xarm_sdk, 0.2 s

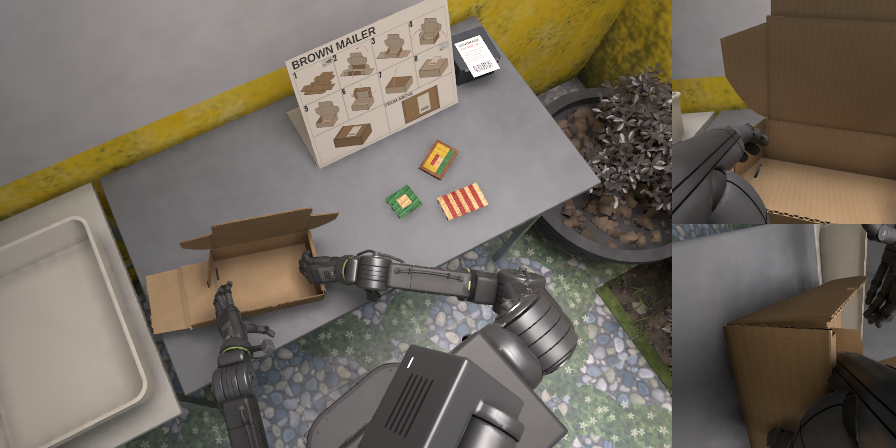R 469 -91 814, 63 -20 -75, 30 95 0, 3, tips 11 35 102, 16 51 104, 5 50 105, -10 48 101, -23 47 91. L 458 86 879, 17 -61 -77, -98 -9 -15, 81, tips 13 31 89, 18 -110 90, 3 -111 91, -11 -111 88, -25 -103 72. Base. Camera 145 100 2050, 28 -22 -93, -62 -78 0
right.set_servo_cartesian([469.4, -91.0, 813.6, -179.8, 41.0, 162.8])
right.set_gripper_position(35)
right.move_thumb(11.5, 34.7, 102.3)
right.move_index(15.6, 51.4, 104.2)
right.move_middle(4.5, 50.0, 105.2)
right.move_ring(-9.7, 48.5, 101.1)
right.move_little(-23.1, 47.4, 91.0)
left.set_servo_cartesian([457.7, 85.8, 878.8, -169.0, -38.2, -91.8])
left.set_gripper_position(850)
left.move_thumb(12.9, 31.0, 89.2)
left.move_index(17.5, -109.8, 90.0)
left.move_middle(3.1, -110.7, 90.9)
left.move_ring(-11.0, -111.0, 87.7)
left.move_little(-25.2, -103.4, 72.0)
base.move(0.0, 0.0, 0.0)

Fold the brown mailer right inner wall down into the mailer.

right.set_servo_cartesian([458.7, -125.6, 809.6, -179.4, 41.7, 165.3])
right.set_gripper_position(0)
right.move_thumb(17.8, 67.4, 80.3)
right.move_index(16.6, 32.3, 94.7)
right.move_middle(4.4, 37.1, 98.5)
right.move_ring(-9.7, 45.4, 100.6)
right.move_little(-23.1, 46.6, 90.8)
left.set_servo_cartesian([454.3, 62.1, 885.8, -171.5, -38.3, -90.0])
left.move_thumb(12.8, 31.3, 88.9)
left.move_index(17.4, -109.8, 89.9)
left.move_middle(3.2, -110.4, 91.0)
left.move_ring(-10.9, -110.4, 88.1)
left.move_little(-25.6, -104.5, 69.9)
base.move(-0.1, -0.1, 0.0)
